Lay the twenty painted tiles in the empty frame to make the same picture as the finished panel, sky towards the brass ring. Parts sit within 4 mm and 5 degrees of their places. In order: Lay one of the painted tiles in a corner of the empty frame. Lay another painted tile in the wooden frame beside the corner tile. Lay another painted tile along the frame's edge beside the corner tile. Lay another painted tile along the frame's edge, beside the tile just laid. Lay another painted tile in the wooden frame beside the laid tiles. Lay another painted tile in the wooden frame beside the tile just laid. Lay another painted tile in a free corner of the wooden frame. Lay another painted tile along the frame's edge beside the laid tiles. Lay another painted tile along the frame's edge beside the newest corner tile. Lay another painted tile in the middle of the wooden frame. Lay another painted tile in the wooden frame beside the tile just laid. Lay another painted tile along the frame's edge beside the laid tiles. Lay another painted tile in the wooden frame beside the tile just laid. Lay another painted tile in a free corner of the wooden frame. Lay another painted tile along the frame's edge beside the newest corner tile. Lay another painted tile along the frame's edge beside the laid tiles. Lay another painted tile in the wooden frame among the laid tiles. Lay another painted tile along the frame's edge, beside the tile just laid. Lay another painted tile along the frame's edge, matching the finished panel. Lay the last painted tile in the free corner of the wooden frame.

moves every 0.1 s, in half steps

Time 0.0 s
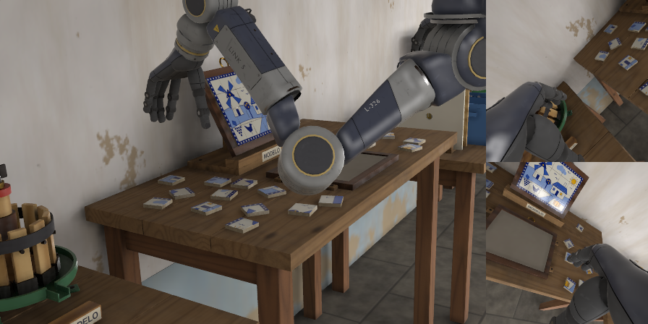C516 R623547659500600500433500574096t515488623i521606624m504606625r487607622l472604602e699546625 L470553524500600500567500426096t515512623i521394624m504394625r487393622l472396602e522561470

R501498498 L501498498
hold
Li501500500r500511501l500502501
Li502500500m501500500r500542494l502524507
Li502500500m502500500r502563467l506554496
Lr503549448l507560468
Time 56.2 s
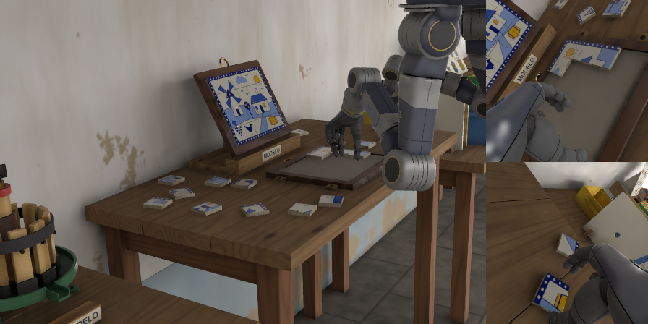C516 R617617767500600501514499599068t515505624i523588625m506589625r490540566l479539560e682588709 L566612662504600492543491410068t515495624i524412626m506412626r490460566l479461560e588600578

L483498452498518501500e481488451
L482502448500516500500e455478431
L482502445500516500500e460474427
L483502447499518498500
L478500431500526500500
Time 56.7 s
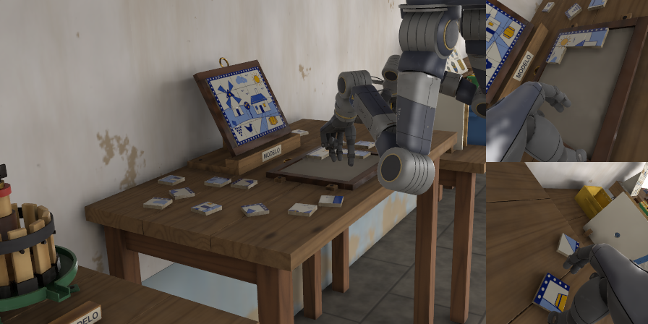C516 R617617767500600501514499599068t515505624i523588625m506589625r490540566l479539560e682588709 L561612648502600491527491404068t515495624i524412626m506412626r490460566l479461560e581595561

L469500402503536500500
L464500383506542501500e519424375
L461502377507542499500e534420391
L465506388509540498500e519410405
L470508407509536498500e491390415
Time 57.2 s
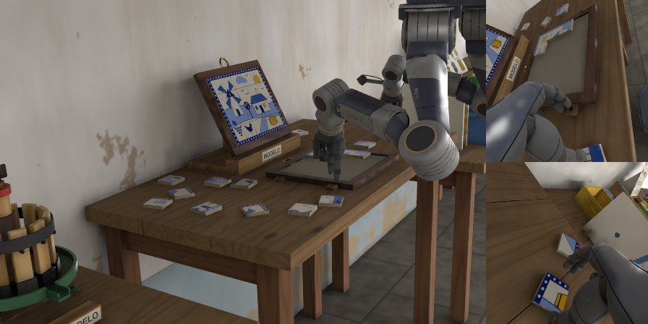C516 R617616767500600501514499599068t515505624i523588625m506589625r490540566l479539560e682588709 L551613619499600496490496401068t515495624i524412626m506412626r490460566l479461560e584573530

L477514432507526499500e479396438
L484520454506516498500e484430464
L493516475503510498500e490466485
L500506490
hold
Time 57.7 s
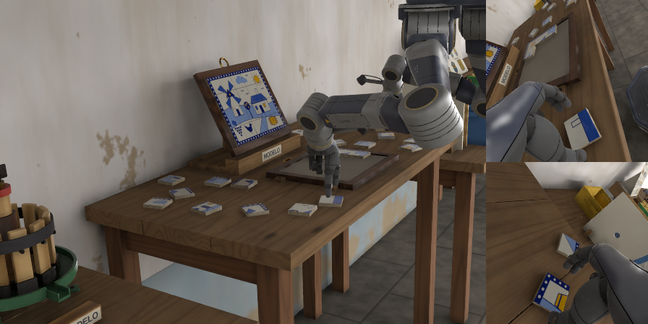C516 R616616767500600501514499599068t515505624i523588625m506589625r490540566l479539560e682588709 L547616607500600501475501403068t515495624i524412626m506412626r490460566l479461560e581557520

hold
hold
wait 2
L502500503
hold
L503498500
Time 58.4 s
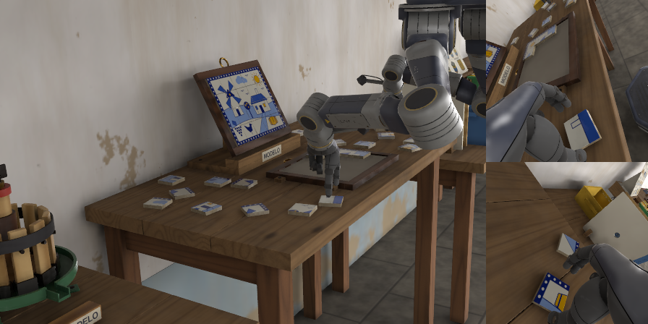C516 R617616767500600501514499599068t515505624i523588625m506589625r490540566l479539560e682588709 L547617608500600500475501403068t515495624i524412626m506412626r490460566l479461560e581557521

hold
hold
L502522499e493494498
L502542499501500502500e488488497
L502540499e483484498
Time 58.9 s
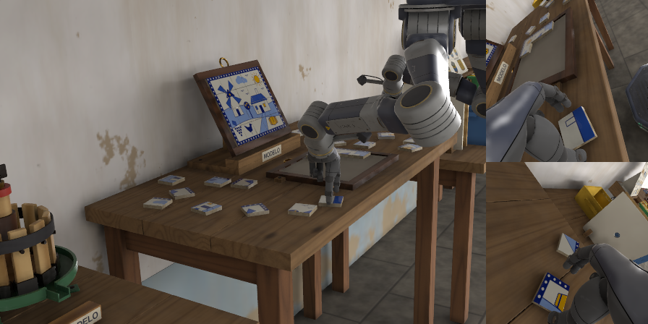C516 R617616767500600501515499599068t515505624i523588625m506589625r490540566l479539560e682588709 L547622608500600501475501403068t515495624i524412626m506412626r490460566l479461560e579556520

L502528499e480482498
L502516499e487490500
Le496496501
Lt500499500
Lm501499500
Lt500495500i500503500m501504500
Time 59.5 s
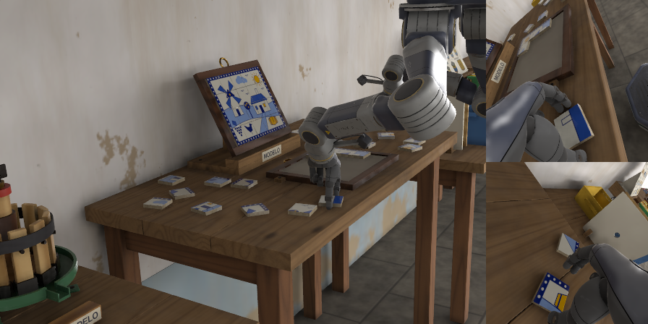C516 R617617767500600501514499599068t515505624i523588625m506589625r490540566l479539560e682588709 L547624608500600501475501403068t515495624i524412626m506412625r490460566l479461560e577553520

Lt500487500i500511500m500512500e496496498
L502504496500498500500
L502504496500500500500t500487500i500511500m500505500e490488500
Lt500495500i500501500m500501500e484482500
Lt501485498i499504499m500507498r500500497l500500498
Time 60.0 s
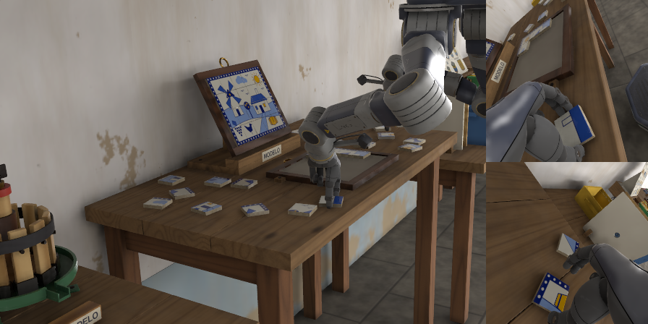C516 R617616767500600501514499599068t515505624i523588625m506589625r490540566l479539560e682588709 L547624608500600501475501403053t515489624i524421626m506421625r490460566l479461560e574549520

Lt502474496i499509499m500513497l500500497
Lt502472495i499511498m500514496r500500497l501500497
Lt502470494i499514498m500517496r500500497l501499497
Li499514498r500500497
Lr500500497l500500498
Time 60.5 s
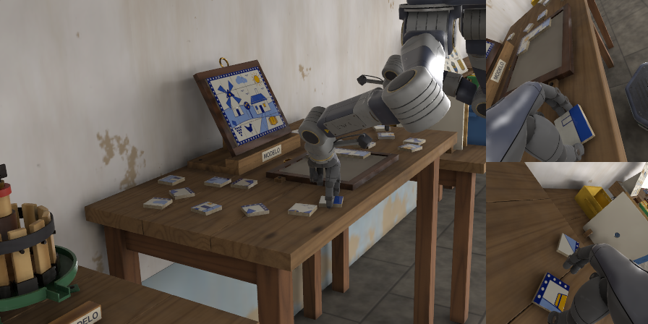C516 R617617767500600501514499599068t515505624i523588625m506589625r490540566l479539560e682588709 L547624608500600500475500403049t515487624i523422625m507423625r490460561l479460555e574549520

Lr500500497l500500498
L503502500
L504486505t502469493r500499497l500499498
L504466515500502500500
L508454542500506500500t502470493i499512498
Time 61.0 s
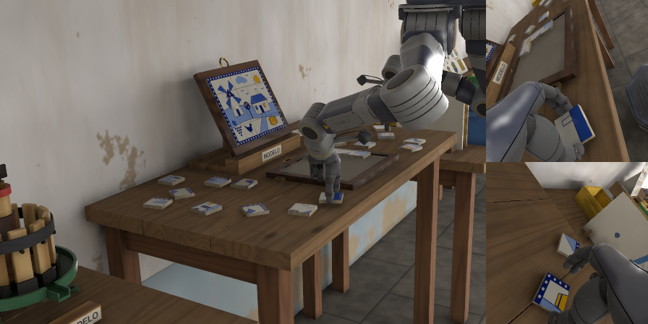C516 R616616767500600501514499599068t515505624i523588625m506589625r490540566l479539560e682588709 L547621609500600500475500403049t515486624i524422625m507423625r490459557l479459552e572548520

L513454571500510500500t501471494r499499499l500499499
L516464604500512500500
L520476625502514499500t501473495i499511499m499515496r500498499
L520488632502516499500t501474495m499514496
L522496633501516502500t501475495i499510498
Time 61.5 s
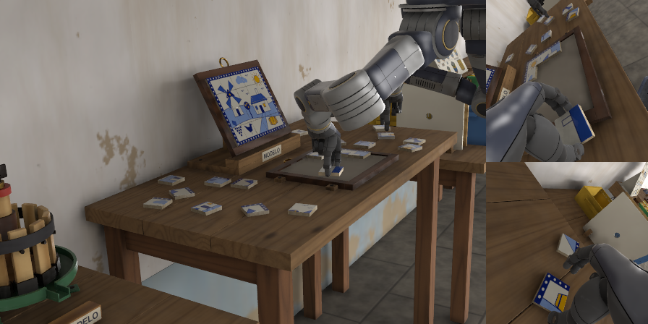C516 R616616767500600501514499599068t515505624i523588625m506589625r490540566l479539560e682588709 L552613638501600500463500407049t515486624i524422626m506422625r490458556l478458551e546552539

L523498632501516502500i499510498
L523498632501516502500t501476496
L520498632501516502500e452510645
L519500630503514500500t501475495e468502643
L517506614503514500500e485502626
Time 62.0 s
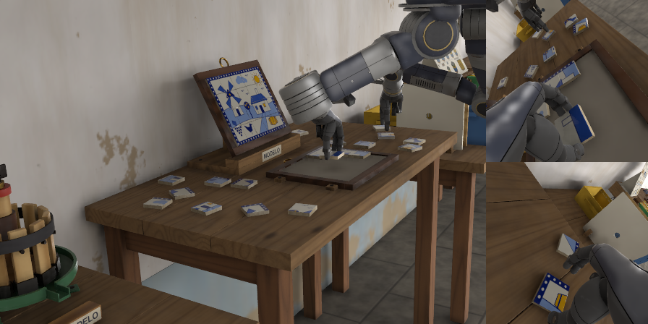C516 R617616767500600501514499599068t515505624i523588625m506589625r490540566l479539560e682588709 L558613676500600500449500414049t515487624i523422625m506423625r490457556l478458551e530556579

L513510594501512502500t502473495i500511499m499515496e499506605
L508516565501508502500t502472494e506508572
L505520539503504500500t502471494e508510542
L500512516i499512498
L498504501
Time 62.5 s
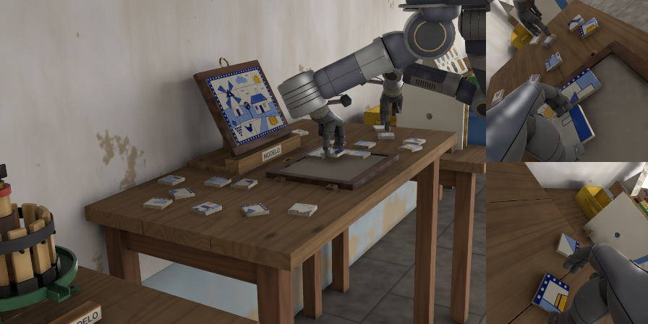C516 R617617767500600501515499599068t515505624i523588625m506589625r490540566l479539560e682588709 L560617693500600500443500418049t515486624i524422625m506422625r490457556l478458551e531557597

Lt501473494
hold
hold
hold
L499498496
Lt501474495i499511498
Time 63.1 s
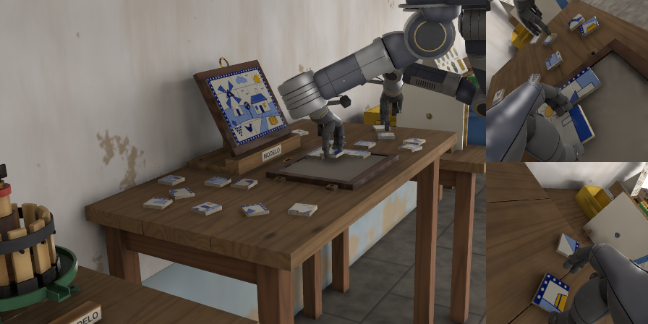C516 R617617767500600501514499599068t515505624i523588625m506589625r490540566l479539560e682588709 L560617692500600501443501418049t515487624i524422625m506423625r490457556l478458551e531558596

hold
hold
L502510496500502500500
L501520494500504500500
L502518496
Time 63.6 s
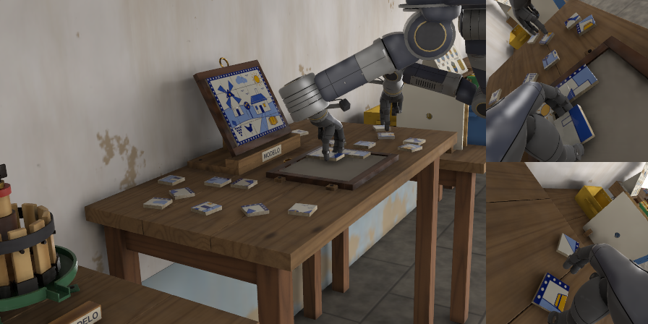C516 R617617767500600501514499599068t515505624i523588625m506589625r490540566l479539560e682588709 L560620692500600500442501419049t515487624i524422625m506423625r490457556l478458551e531559596

L500512497
L496506501
L494502502
hold
L499498498
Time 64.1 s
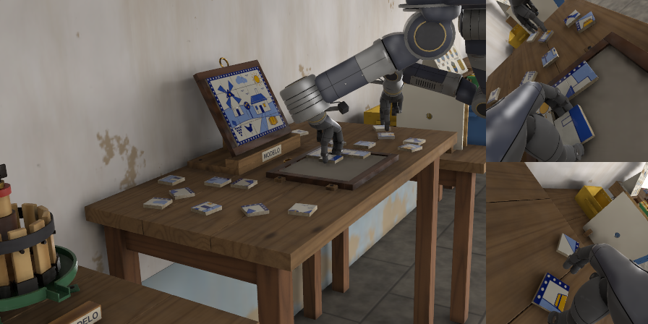C516 R617617767500600501514499599068t515505624i523588625m506589625r490540566l479539560e682588709 L559621692500600501442501419049t515487624i524422625m506423625r490457556l478458551e532560597

hold
hold
Lt501480497i499508499m500511497
L502498499500498500500t500493500i500503500m500504500
L500498497503498498500t500501500i500499500m500499500
L499496496508500494500t500502500i500498500m500498500
